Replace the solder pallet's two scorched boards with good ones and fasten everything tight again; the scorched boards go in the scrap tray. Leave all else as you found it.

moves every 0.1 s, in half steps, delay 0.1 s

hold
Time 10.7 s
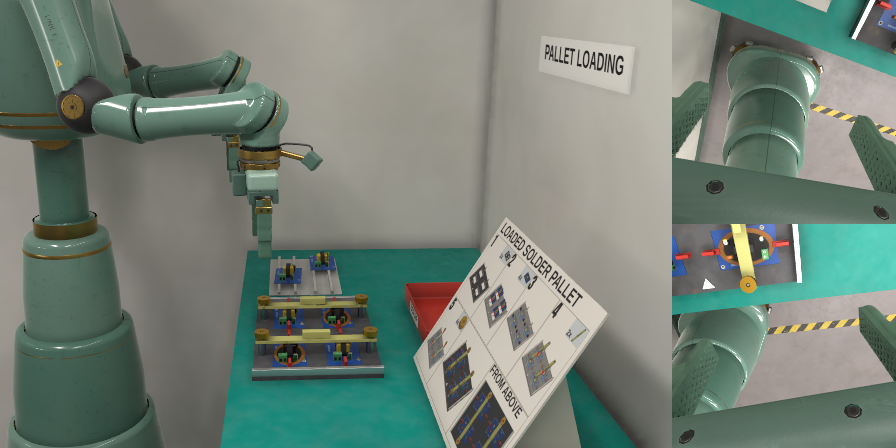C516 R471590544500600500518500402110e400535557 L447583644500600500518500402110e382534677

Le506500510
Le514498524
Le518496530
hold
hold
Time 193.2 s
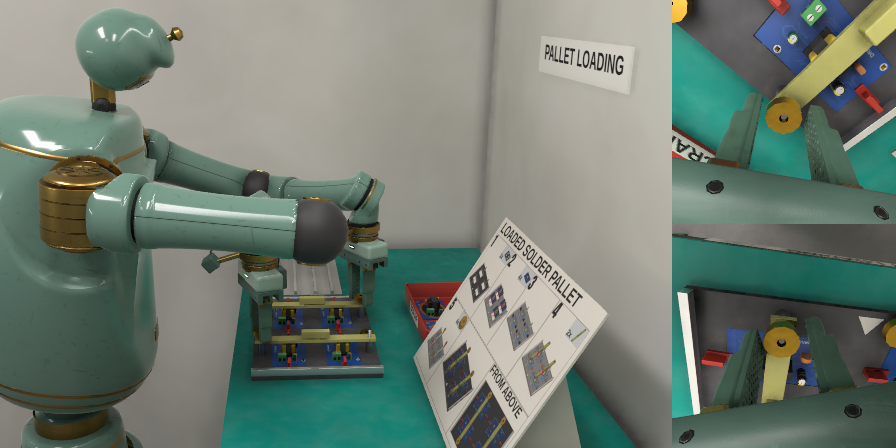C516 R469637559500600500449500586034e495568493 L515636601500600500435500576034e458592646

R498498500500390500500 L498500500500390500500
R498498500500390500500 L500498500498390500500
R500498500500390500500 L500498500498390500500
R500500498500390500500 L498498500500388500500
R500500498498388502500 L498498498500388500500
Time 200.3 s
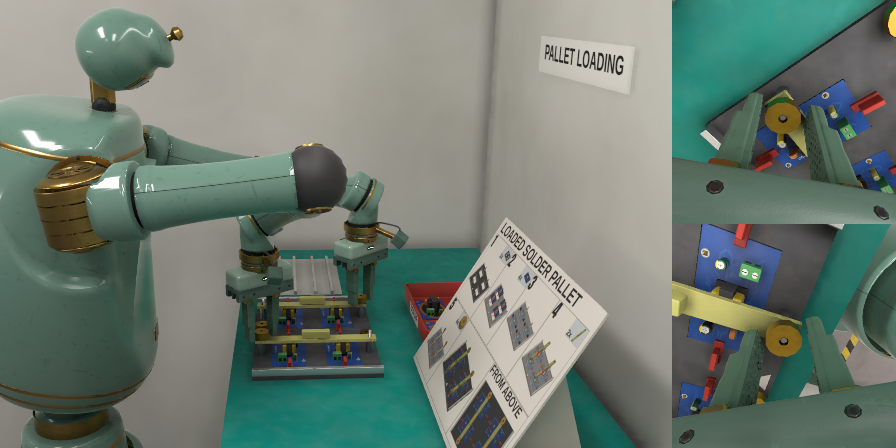C516 R469637559500600500426500433035e494550498 L515637601501600500438500421034e460584650

R498498500500388500500 L498498500500388500500
R498498500500390500500 L498498500498388500500
R500500500500388500500 L498498498498388500500
R500500500498388500500 L498498498500390500500
R500498500498398500500 L498498500500398500500
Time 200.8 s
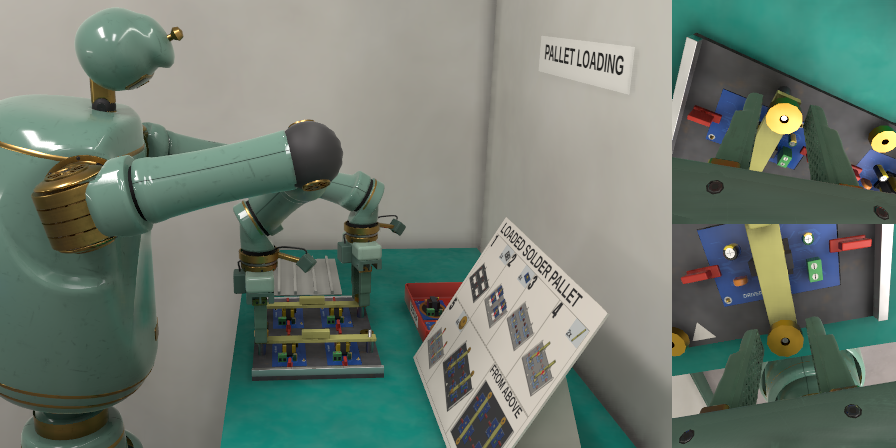C516 R469637559500600501521500402035e492543502 L515637601501600500538500407034e461579651

R498498500500436500500 L500498500498436500500
R498498498500476500500 L500498500498476500500
L500498500500496500500
hold
hold
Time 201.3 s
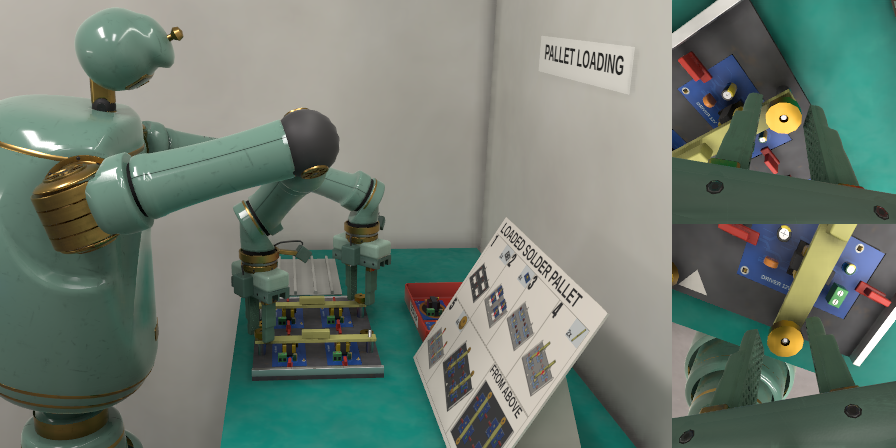C516 R469637558500600500566500424035e491540504 L515637601501600500578500437034e461576651

R500500500500522500466 L498500498500524500466
R500500500500544500500 L498500498500548500500
R500500500500570500500 L500500500500574500500
R498500502500590500500 L500500500500596500500e496524496
R498500502500598500500 L500500500500606500500
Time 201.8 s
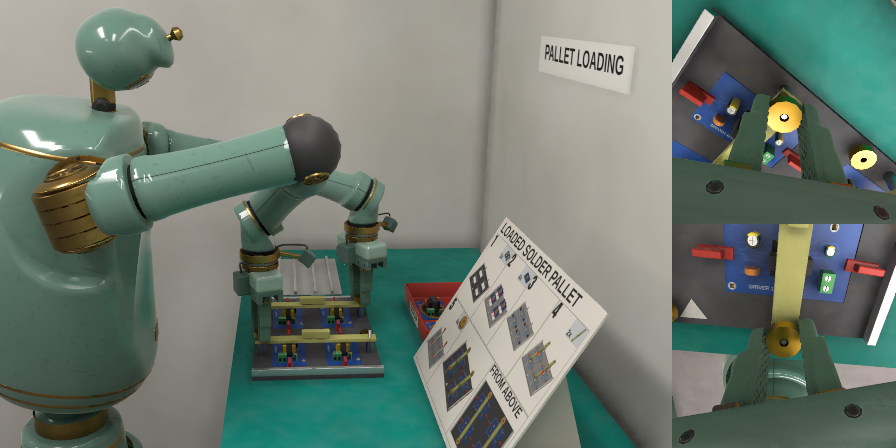C516 R469637558500600500539500408024e492542503 L514637601500600500553500415023e461578651

R498500502502600500500 L500500500500606500500
R498500502502600498500 L500500498500606498500
R498500502500600500500 L500500498500608498500
R498500502500600500500 L500500498500608500500
R498500502502600500500 L500500498500606500500
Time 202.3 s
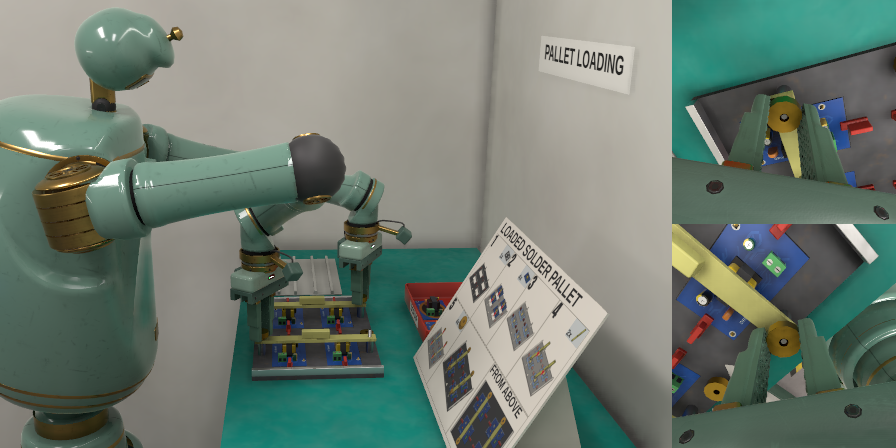C516 R469637558500600500442500419023e493548500 L514637601500600500449500414023e460583650

R498498502502600500500 L500500498500606500500
R498498502502600500500 L500500498500608500500
R498498502502600500500 L500500498500606498500e496524492
R498498502502600498500 L500500498500608498500
R498498502502600498500 L500500498500608498500
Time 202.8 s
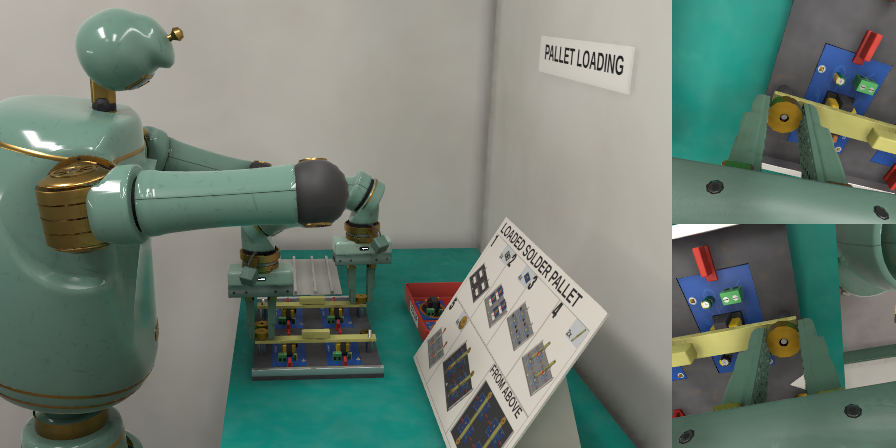C516 R469637558500600500401500489023e495555496 L515637601500600500401500485023e459587649

R498498502502600500500 L498500498500606500500
R498498502502600500500 L498500498500606500500
R498498502502598500500 L498500498500606498500
R498498502500600500500 L498500498500608500500e494524488
R498498502500594500500 L498500498500600500500
